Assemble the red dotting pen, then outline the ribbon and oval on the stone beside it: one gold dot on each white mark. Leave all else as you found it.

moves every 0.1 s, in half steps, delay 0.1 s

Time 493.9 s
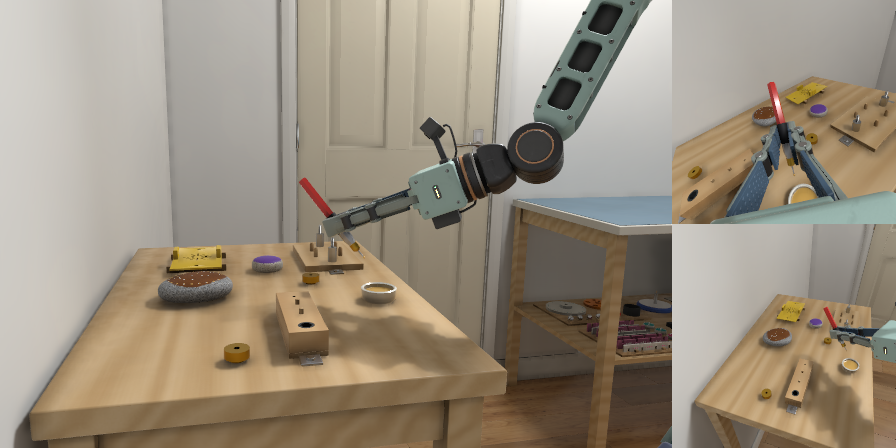C510 R495532442410535525527500596014e608436434

R400492512503496514500
R401498510503494514500
R399498509505494515500
R399500511505494515500e435560528
R401504510503494514500
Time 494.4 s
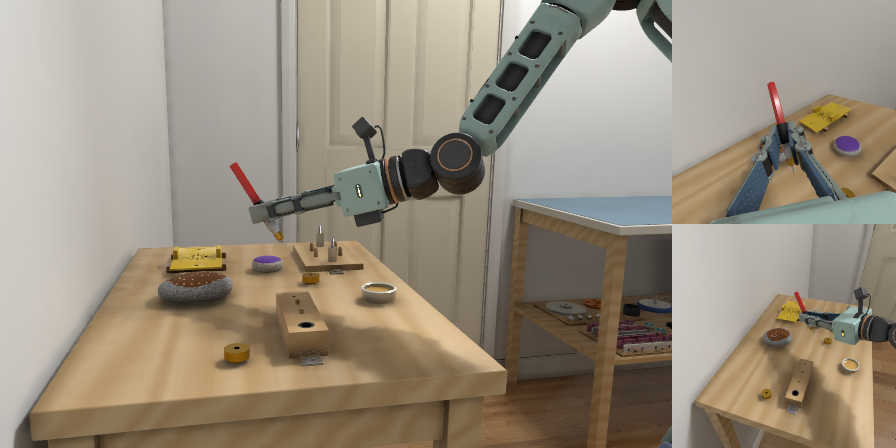C510 R468529445405523522522500597014e591450443

R404516509501496513500
R412528510502496512500
R434532508
R462528504
R485514500502500501500
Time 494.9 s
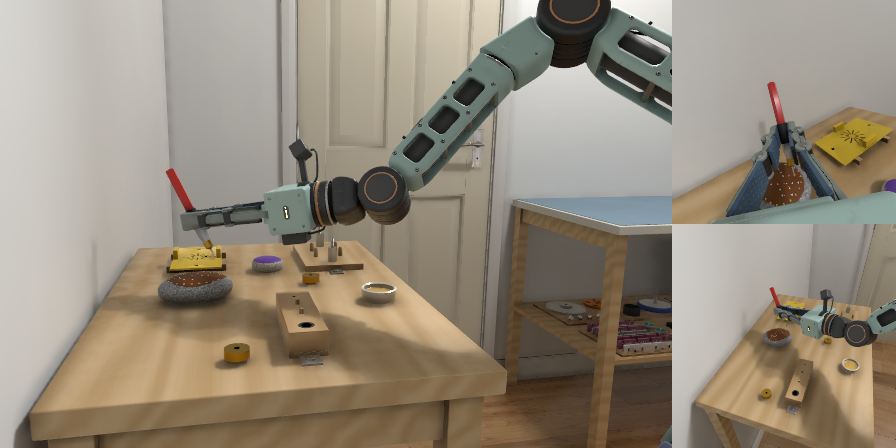C510 R446534448403515519519500598014e579465447

R496506500
hold
hold
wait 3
R496508499
R493516497
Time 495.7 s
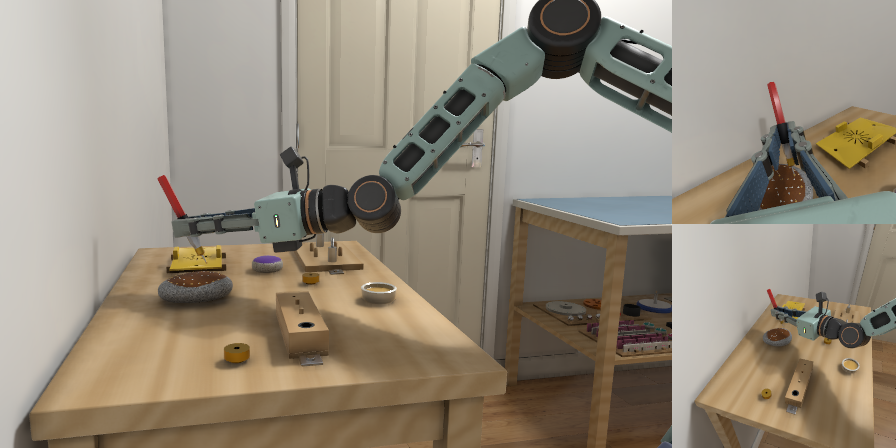C510 R444536448403514519519500598014e577468447

R494518498
R498512499499500502500
R500506500
hold
R502498501
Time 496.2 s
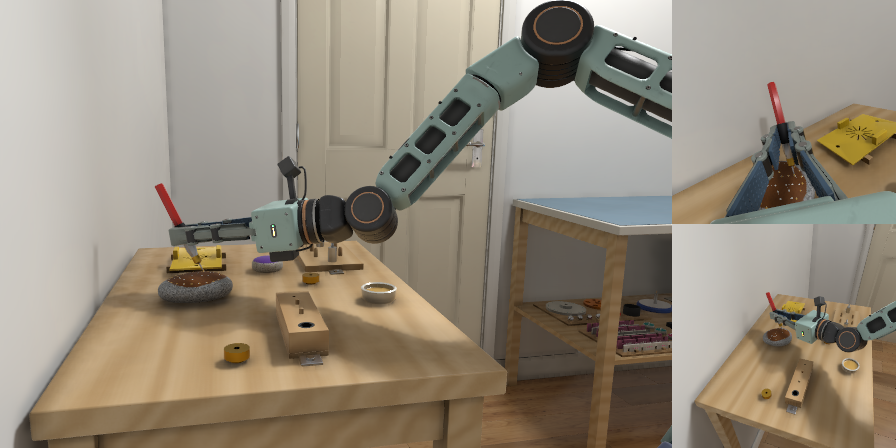C510 R443539448403513519519500598014e576471448

R504492501
R513494501
R521498502
R516504502
R506508500
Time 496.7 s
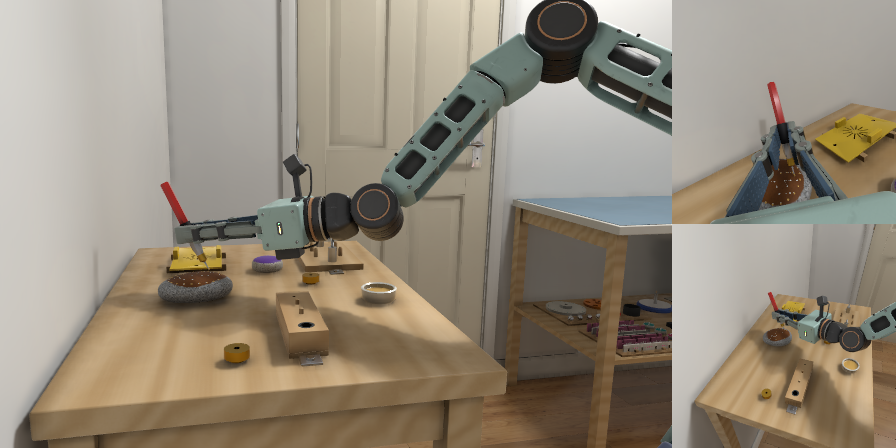C510 R446538448403514519519500598014e577469449

R500508500
hold
R500498500
R499492497
R497490492
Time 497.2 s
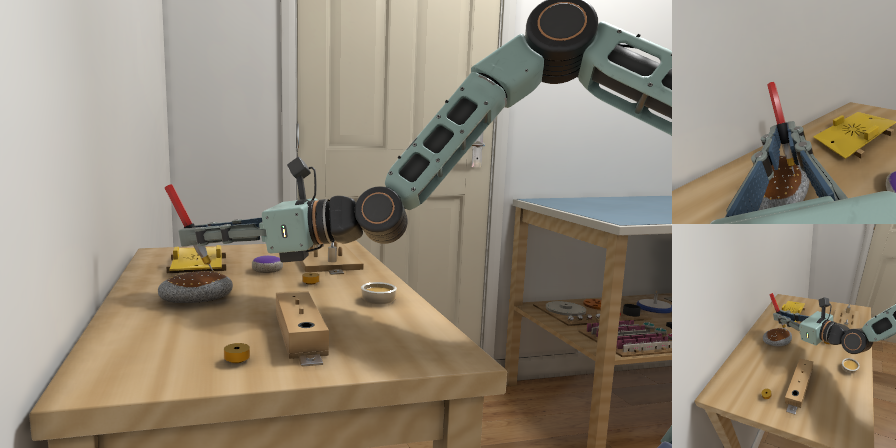C510 R447539448403514519519500598014e578469449

R497494486
R498502488
R498508495
R498508499
hold
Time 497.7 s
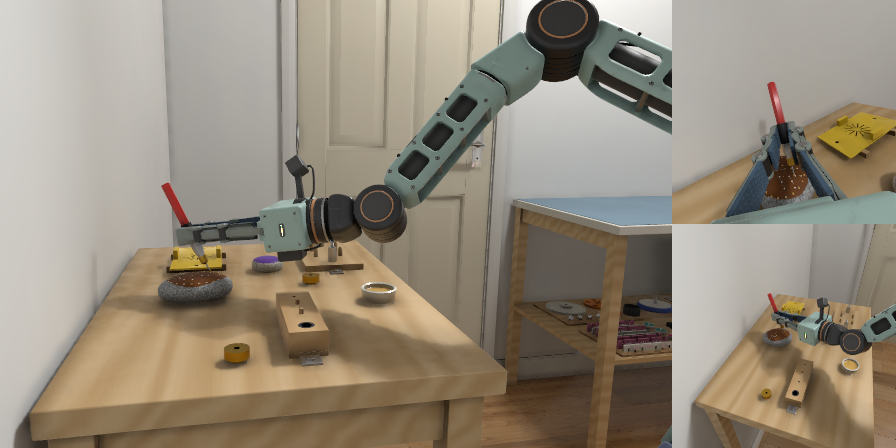C510 R446539446403514519519500598014e577469448

R500496500
R504488501
R522470500501500498500
R546458497500502496500e536442484
R576458494499504493500e554424479
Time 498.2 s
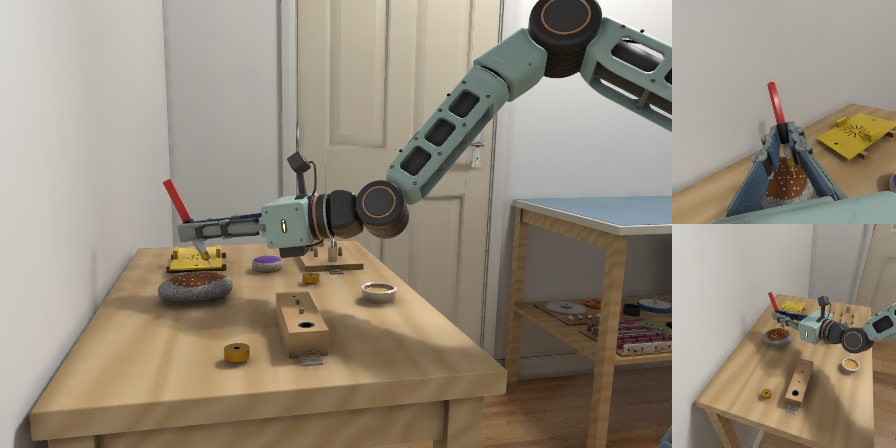C510 R449535446403515519519500598014e581462447

R595470493497504490500e565420477
R606486493496506488500
R611498493495506485500
R613504492496506483500
R611506493496506483500
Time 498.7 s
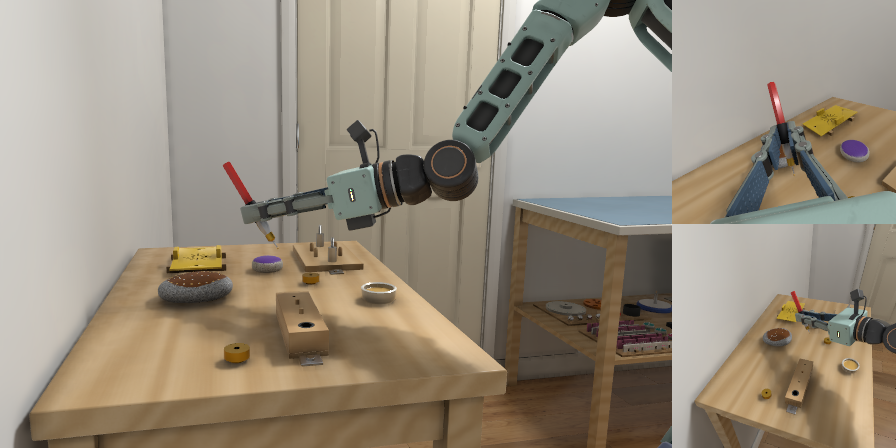C510 R477530443406526522523500597014e600442439

R610512490496506483500
R607522491497506486500
R589548493497504490500
R564572496
R535570499
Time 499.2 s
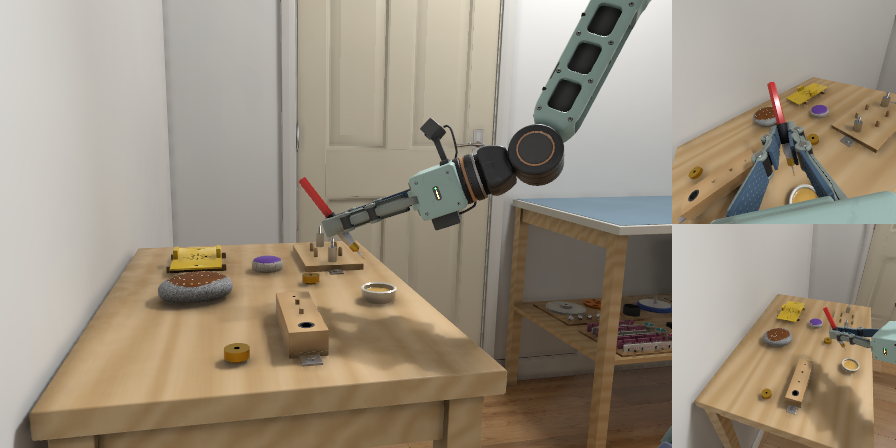C510 R503537441411537525527500596014e608437435

R513552499
R503528499501500498500
R500506500
R498484499
R496464500
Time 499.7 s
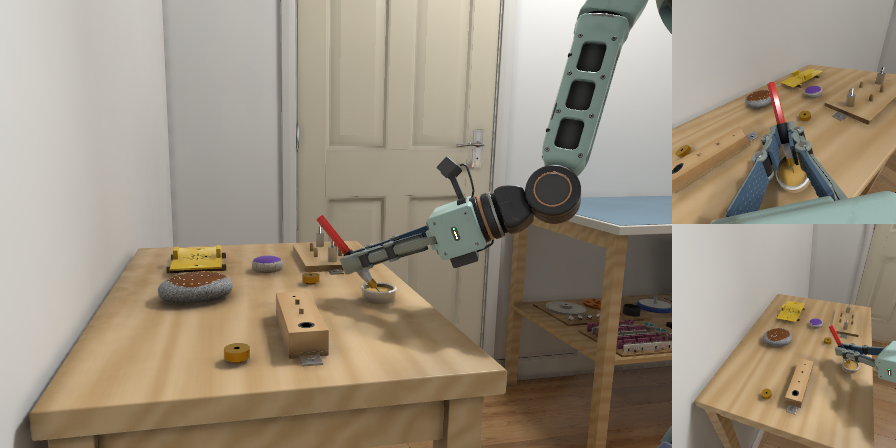C510 R506547441411538525527500596014e603441440

R480442503
R460430503499500502500
R434440504500498504500
R415462507503498510500
R404482509503496514500
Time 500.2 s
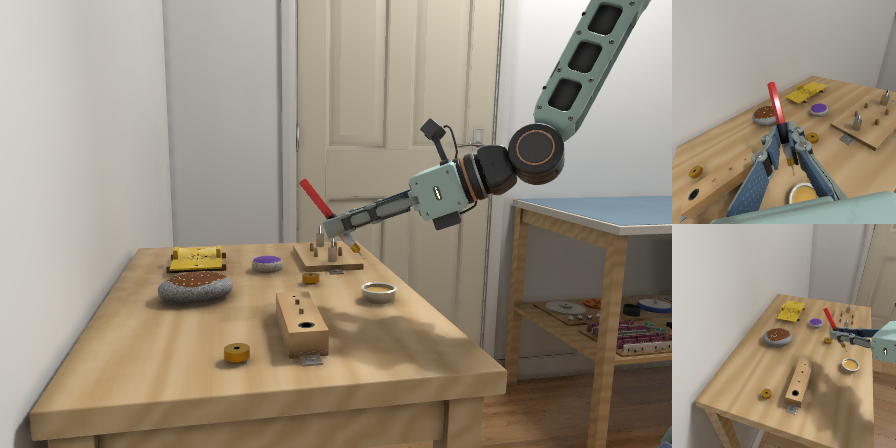C510 R498532441410537525527500596014e610435432

R403494506505494515500
R400498507505494515500
R399498505503494514500
R401498505503494514500
R403502506505494515500
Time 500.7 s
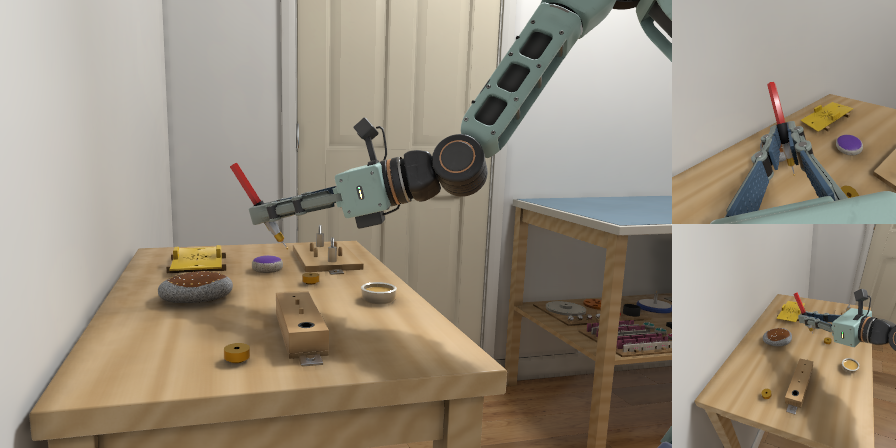C510 R468529444405523522522500597014e591450443

R405516505504496512500
R414530504503496510500
R438532503501498507500
R462526504
R482516501
